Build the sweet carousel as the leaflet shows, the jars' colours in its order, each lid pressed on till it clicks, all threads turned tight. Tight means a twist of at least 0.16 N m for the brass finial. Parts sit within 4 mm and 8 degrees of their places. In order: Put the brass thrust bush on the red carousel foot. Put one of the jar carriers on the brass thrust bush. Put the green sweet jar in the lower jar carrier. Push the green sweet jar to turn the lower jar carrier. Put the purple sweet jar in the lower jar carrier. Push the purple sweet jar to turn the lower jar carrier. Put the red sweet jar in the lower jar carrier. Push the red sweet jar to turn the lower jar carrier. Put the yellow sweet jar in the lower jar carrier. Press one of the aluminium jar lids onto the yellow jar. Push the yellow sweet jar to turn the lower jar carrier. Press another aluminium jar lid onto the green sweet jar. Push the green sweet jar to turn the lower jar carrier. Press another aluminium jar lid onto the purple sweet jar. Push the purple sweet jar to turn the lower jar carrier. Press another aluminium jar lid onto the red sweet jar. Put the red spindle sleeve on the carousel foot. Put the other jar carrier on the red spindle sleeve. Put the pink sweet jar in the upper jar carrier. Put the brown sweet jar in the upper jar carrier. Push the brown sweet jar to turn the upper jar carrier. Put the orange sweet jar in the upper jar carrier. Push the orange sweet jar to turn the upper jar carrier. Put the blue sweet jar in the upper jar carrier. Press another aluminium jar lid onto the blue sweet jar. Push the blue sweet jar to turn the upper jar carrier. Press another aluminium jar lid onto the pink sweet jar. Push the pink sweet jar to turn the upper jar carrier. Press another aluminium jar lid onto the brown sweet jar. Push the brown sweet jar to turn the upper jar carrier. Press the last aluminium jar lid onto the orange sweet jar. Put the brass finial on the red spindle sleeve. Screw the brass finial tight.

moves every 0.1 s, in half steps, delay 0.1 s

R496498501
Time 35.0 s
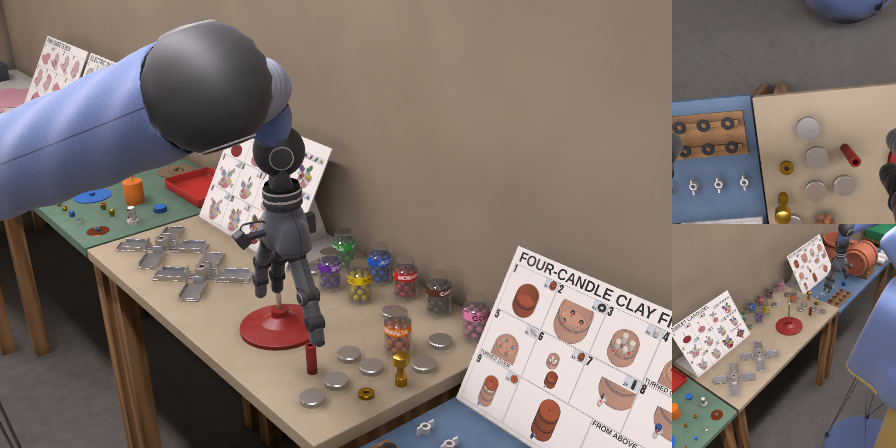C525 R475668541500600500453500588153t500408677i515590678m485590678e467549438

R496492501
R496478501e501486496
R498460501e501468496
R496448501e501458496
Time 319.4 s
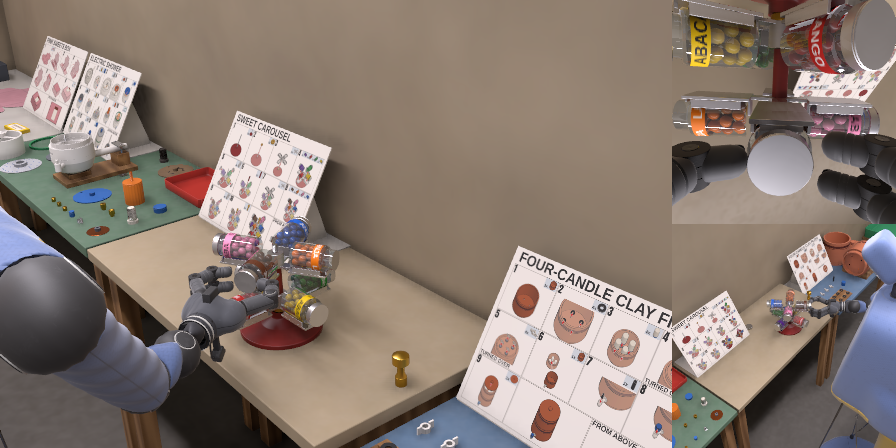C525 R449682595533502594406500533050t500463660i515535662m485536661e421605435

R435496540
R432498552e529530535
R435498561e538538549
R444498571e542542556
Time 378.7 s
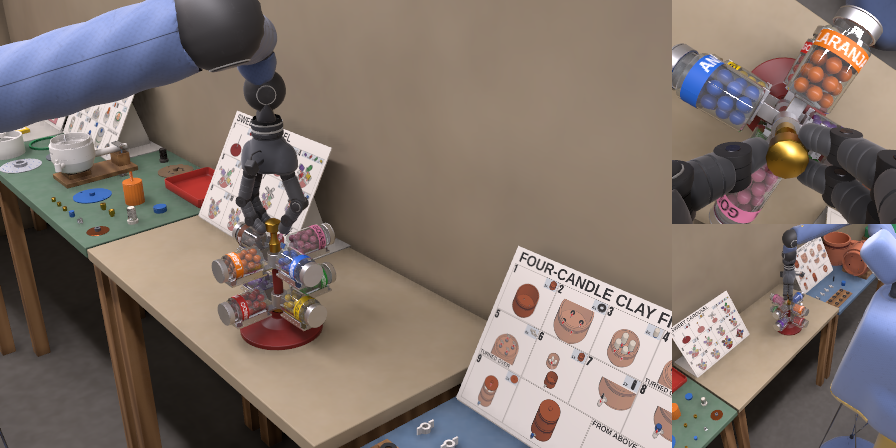C525 R462667621499600500418499557020t500478676i515520677m485520677e459551517

R496496499500598500500e503518491
R496498499500596500500
R494498502500596500500
R494496502499596498500e503516497
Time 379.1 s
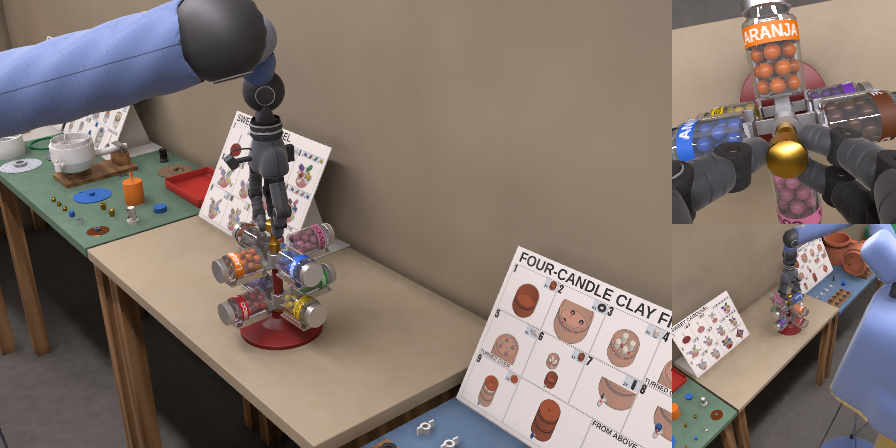C525 R462667620499600501468499595020t500478676i515520677m485520677e460553515

R494496502499596498500
R494498502500596500500e503514495
R494498502500596500500
R494496502500594500500
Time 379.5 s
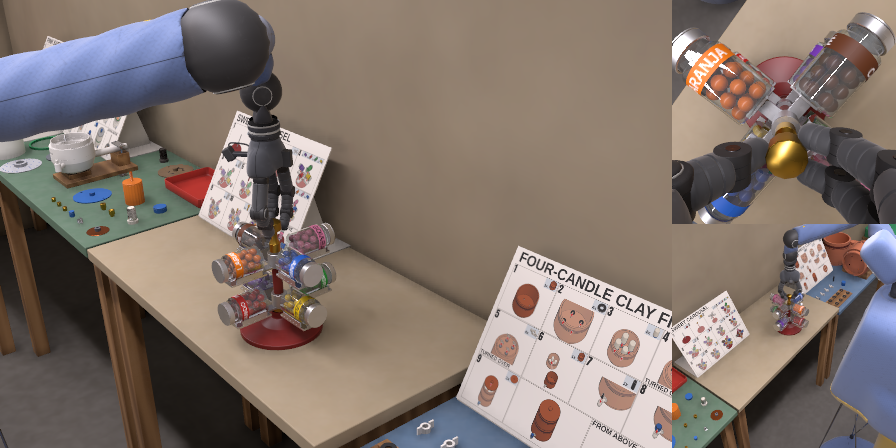C525 R462667620500600501545499589020t500478676i515520677m485520677e460557515

R495496504500594500500e503516497
R495498504500588500500
R497496503500556500500
R496496501500522500500
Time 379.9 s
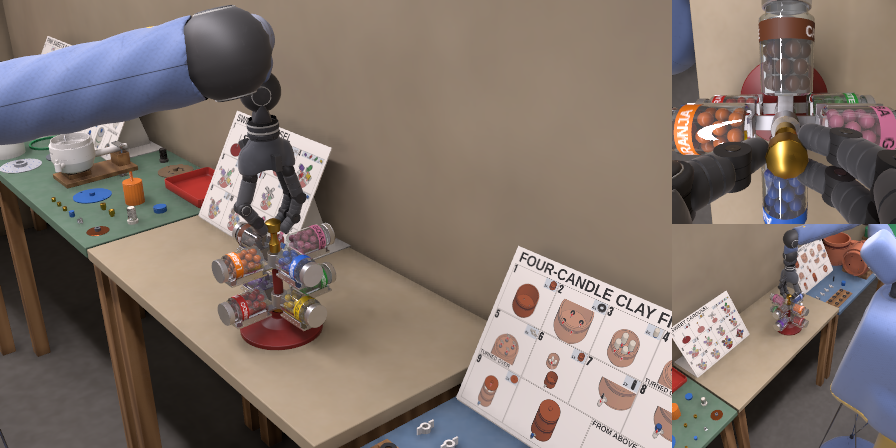C525 R462667621500600501587499549020t500478676i515520677m485520677e461559515

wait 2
Rt500517493i500487495m500487495
Rt500506498i500496499m500495499
Rt500499500i500501500m500501500
Rt500498500i500502500m500502500
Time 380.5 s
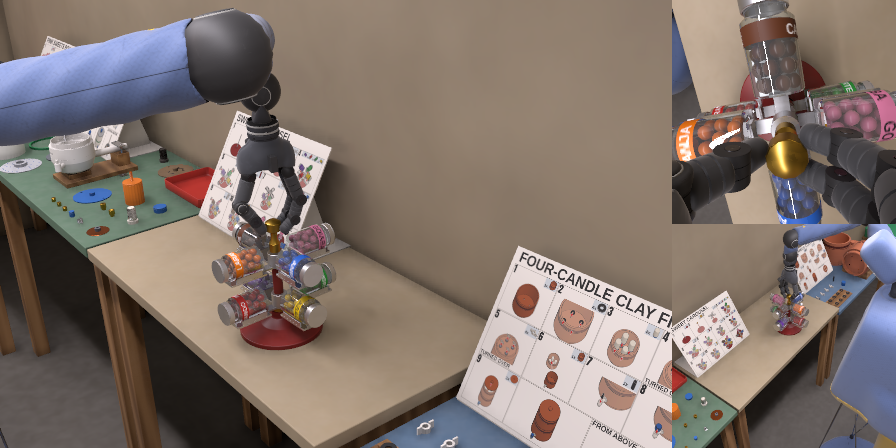C525 R462666621500600501592499540023t500476676i515521678m485521678e461560515

Rt500497500i500503500m500503500
Rt500497500i500503500m500503500
hold
Rt500499500i500502500m500502500
R498498501500494500500i500502500
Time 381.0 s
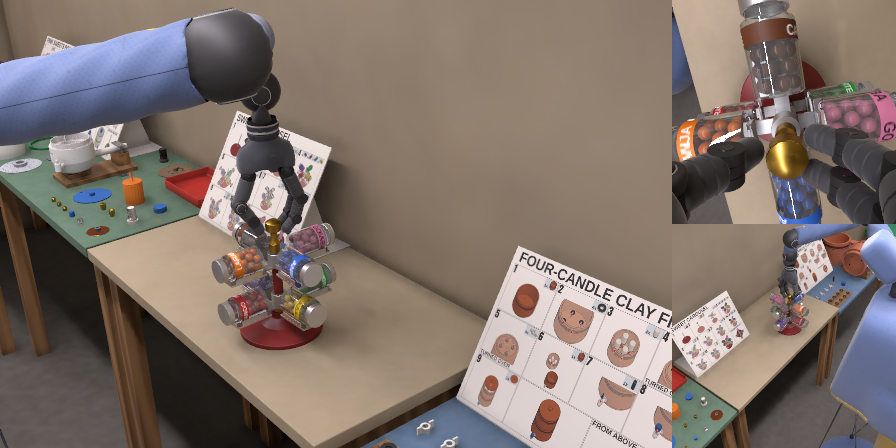C525 R461666621500600501591500540030t500473676i515525678m485525678e461560515

R498498501500460500500t500499500e498492501
R498498499500426500500m500501500
R498496499500408500500
R498496499500406500500m500501500e498490499
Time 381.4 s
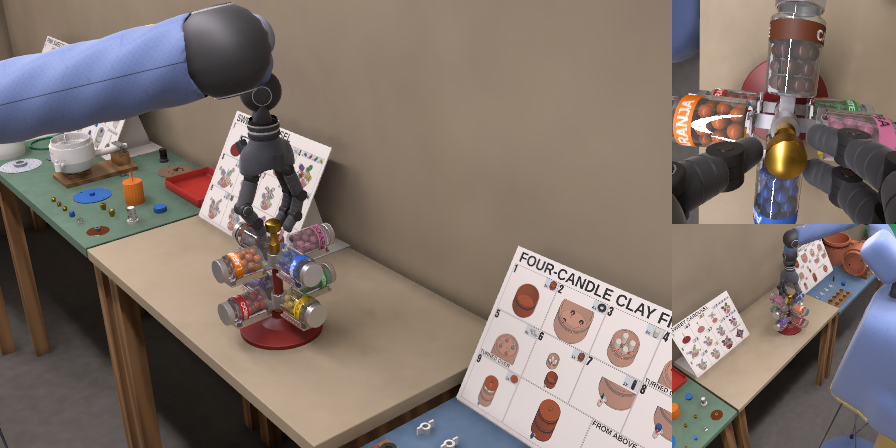C525 R462667621500600501571500570032t500472676i515526678m485526678e461558515

R500496500500406500500
R500496500500404500500
R498498501500404500500e498492501
R498498501500404500500
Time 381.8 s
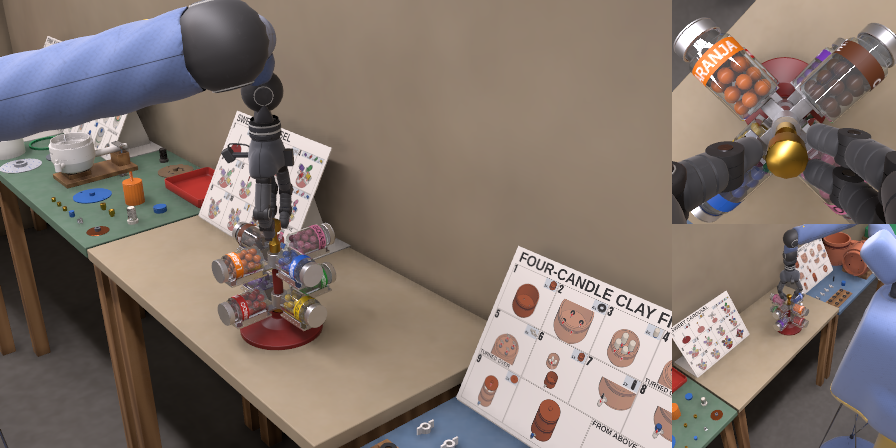C525 R462667620499600501509499600033t500472676i515526678m485527678e460556515

R498496501500406500500e497488505
R499496502500404500500
R499496502500402500500e497486505
R499498502500400500500
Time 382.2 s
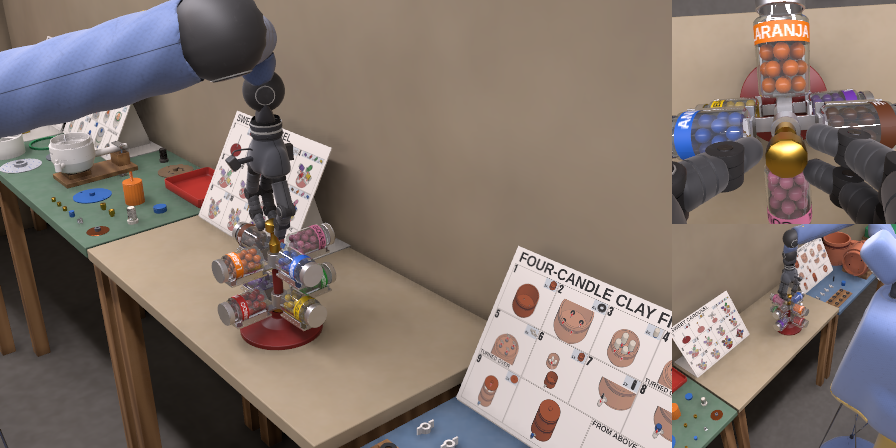C525 R462666621499600500442499581033t500472676i515526678m485527678e459553516

R499496502499400498500
R499496502499400498500e498486507
R499496502500402500500
R497496503500402500500e496484507
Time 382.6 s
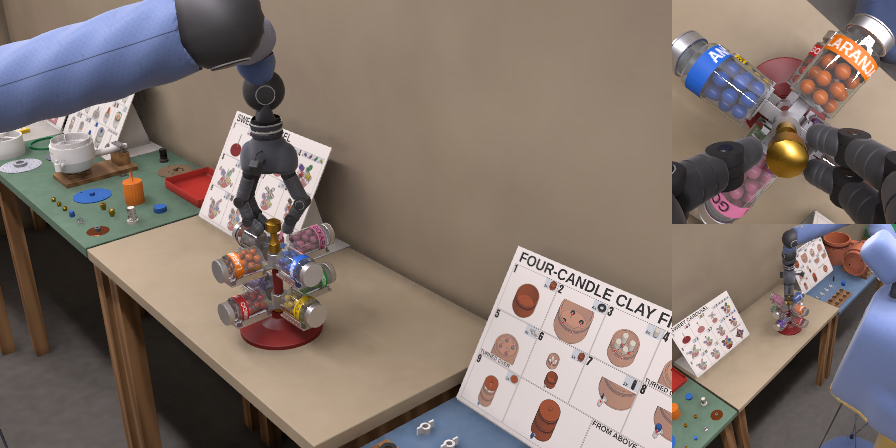C525 R463667621499600499402499521033t500472676i515526678m485527678e459549518

R497498503500400500500
R496496501500400500500e496484507
R496496501500400500500
R494496502500400500500
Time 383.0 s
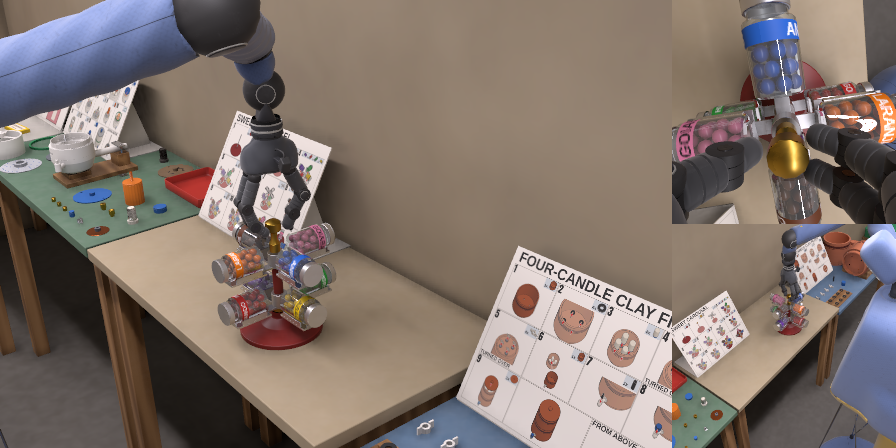C525 R463666621499600499413499451033t500472676i515526678m485527678e458545519

R494498502500402500500e496484507
R496498501500402500500
R496496501500400500500
R494496502500400500500e494484508
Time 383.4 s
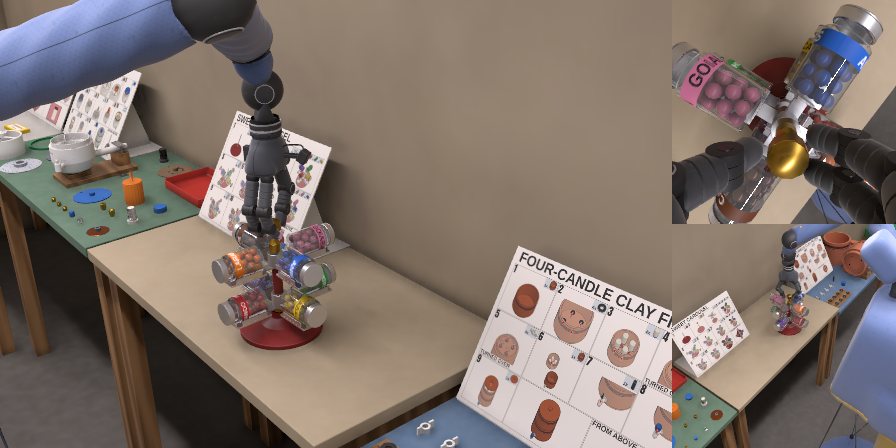C525 R462667622500600499468499405033t500472676i515526678m485527678e457541521

R494496502500400500500
R494496502500400500500
R495498497500402500500e495486497
R496496499500402500500
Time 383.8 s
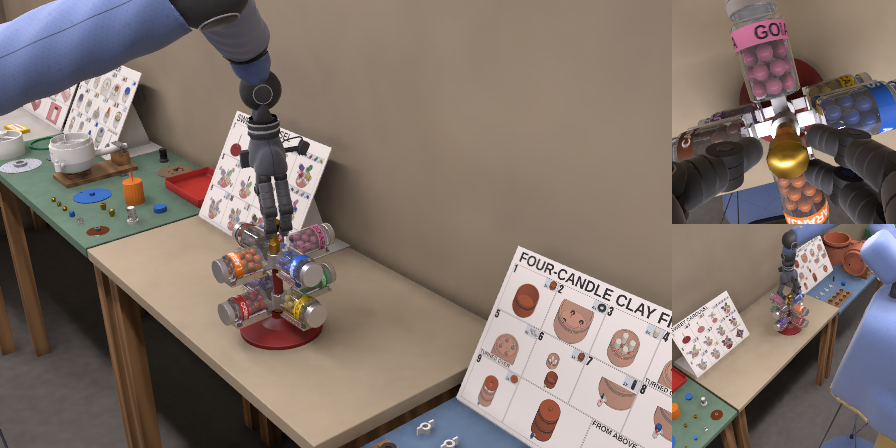C525 R462667622500600499540499409033t500472676i515526678m485527678e455537523

R496496499500400500500e493482504
R496496499500400500500
R498496499500404500500
R496496499500434500500
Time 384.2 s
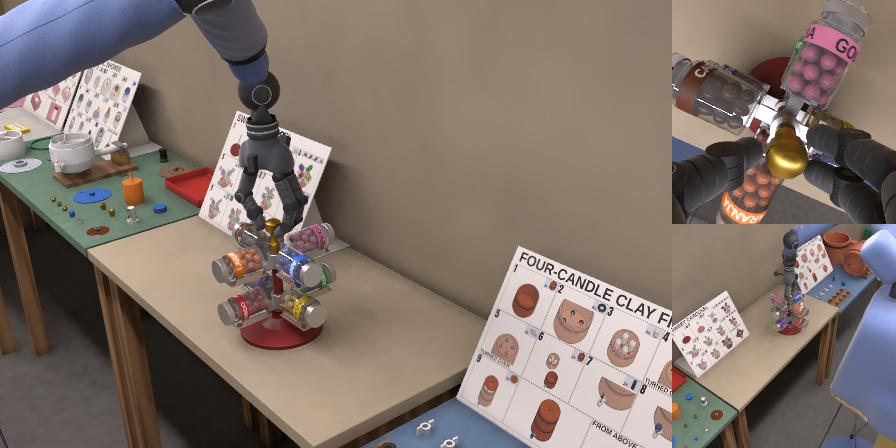C525 R462666621501600500591499459033t500472676i515526678m485527678e454533523

R496498499500472500500e498496501
hold
R498496501500500500500t500502500i500498500m500498500
Rt500504500i500496500m500495500
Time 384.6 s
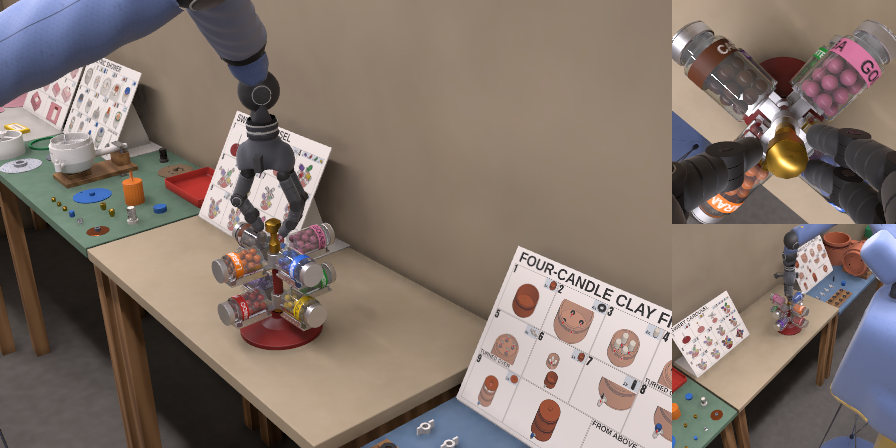C525 R461667621501600500598499479032t500472676i515526678m485527678e453531524

R496498501i500496500e508520493
R496498501t500504500i500496500m500495500e510522491
Rt500504500i500496500m500495500
Rt500499500i500496500m500501500
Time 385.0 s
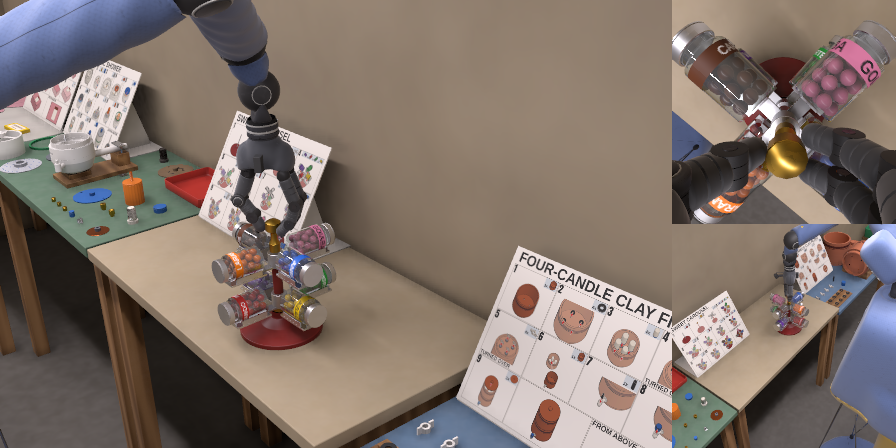C525 R462666621501600500598499479025t500475676i515522678m485522678e454533523

Rt500502499i500499499m500498499
Rt500512496i500492497m500491497
Rt500518493i500488495m500485495
Rt500517494i500488496
hold
Ri500488496e505512494
R498496501500502500500t500517493m500486495e508522491
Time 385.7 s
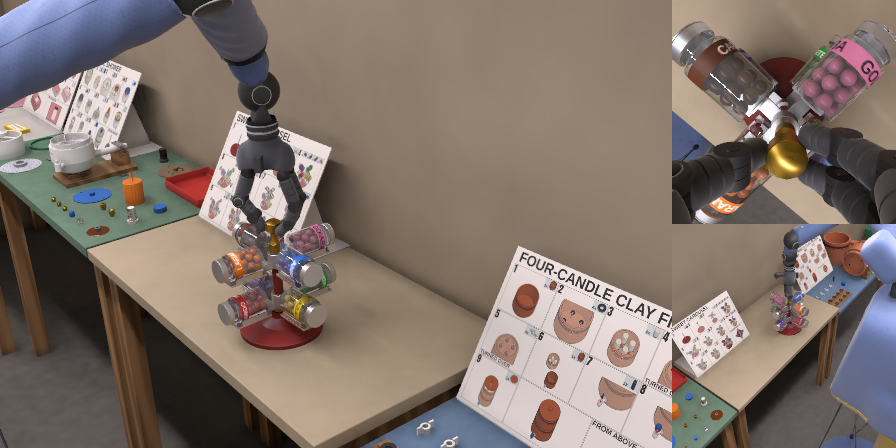C525 R461667621501600500598499479021t500477676i515520677m485521678e454533523

R498496501500532500500i500487496
R499498502500570500500t500518493m500485495
R499498502500592500500t500519492i500486495m500484494
R499496502499598498500t500521491i500484494m500482493e508520498
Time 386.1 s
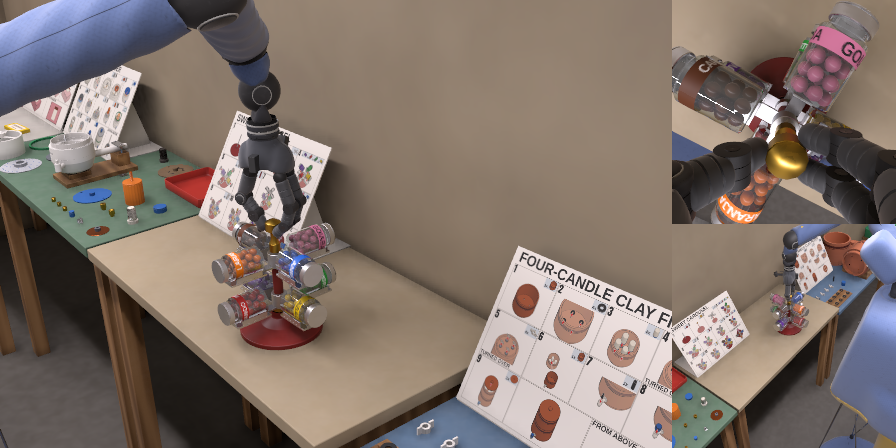C525 R462667621500600500586500448021t500477676i515520677m485521678e455537521

R499498502499598498500t500523490
R499498502500598500500i500484494m500482493
R499496502502598499500e507520494
R498496501500596500500
